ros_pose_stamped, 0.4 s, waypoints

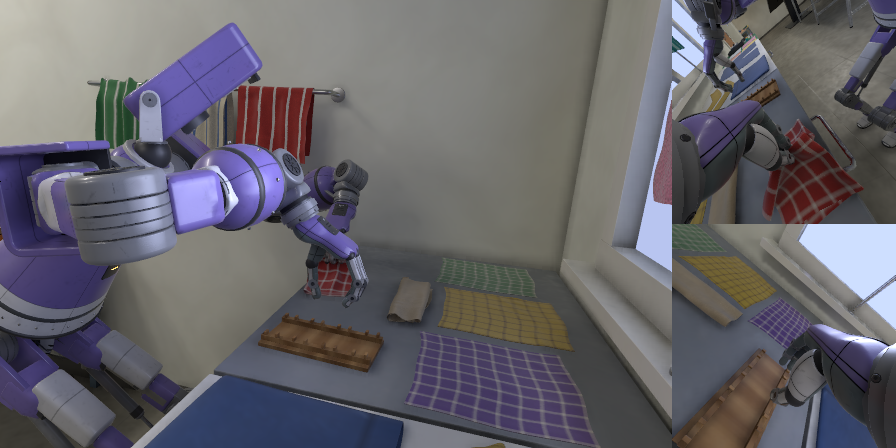R 519 -122 884, 0 0 -100, 100 -7 0, 40, tips 15 19 124, 21 74 125, 4 74 125, -12 74 122. L 474 200 849, 0 0 -100, 13 99 0, 0, tips 16 -37 125, 22 -51 126, 7 -48 126, -12 -47 122. Base. Camera 593 -818 1157, -11 97 -21, 99 12 6
right_pose: {position: {x: 0.5192, y: -0.1218, z: 0.8839}, orientation: {x: 0.730, y: 0.683, z: -0.001, w: 0.000}}
right_gripper: {position: 0.0397}
right_thumb: {thumb_x: 0.0148, thumb_y: 0.0195, thumb_z: 0.1245}
right_index: {index_x: 0.0210, index_y: 0.0742, index_z: 0.1255}
right_middle: {middle_x: 0.0037, middle_y: 0.0742, middle_z: 0.1249}
right_ring: {ring_x: -0.0124, ring_y: 0.0744, ring_z: 0.1219}
left_pose: {position: {x: 0.4739, y: 0.2000, z: 0.8487}, orientation: {x: 0.065, y: 0.998, z: 0.001, w: 0.001}}
left_gripper: {position: 0.0000}
left_thumb: {thumb_x: 0.0162, thumb_y: -0.0368, thumb_z: 0.1250}
left_index: {index_x: 0.0224, index_y: -0.0506, index_z: 0.1258}
left_middle: {middle_x: 0.0074, middle_y: -0.0485, middle_z: 0.1256}
left_ring: {ring_x: -0.0123, ring_y: -0.0470, ring_z: 0.1218}
base: {forward: 0.0000, left: 0.0000, turn_left: 0.000}

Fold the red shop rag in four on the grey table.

right_pose: {position: {x: 0.5192, y: -0.1217, z: 0.8841}, orientation: {x: 0.730, y: 0.683, z: -0.001, w: 0.000}}
right_gripper: {position: 0.0401}
right_thumb: {thumb_x: 0.0149, thumb_y: 0.0193, thumb_z: 0.1245}
right_index: {index_x: 0.0212, index_y: 0.0747, index_z: 0.1256}
right_middle: {middle_x: 0.0037, middle_y: 0.0743, middle_z: 0.1249}
right_ring: {ring_x: -0.0124, ring_y: 0.0745, ring_z: 0.1219}
left_pose: {position: {x: 0.4826, y: 0.2043, z: 0.8884}, orientation: {x: 0.065, y: 0.998, z: 0.001, w: 0.001}}
left_thumb: {thumb_x: 0.0183, thumb_y: -0.0680, thumb_z: 0.1108}
left_index: {index_x: 0.0187, index_y: -0.0321, index_z: 0.1172}
left_middle: {middle_x: 0.0050, middle_y: -0.0389, middle_z: 0.1202}
left_ring: {ring_x: -0.0123, ring_y: -0.0476, ring_z: 0.1218}
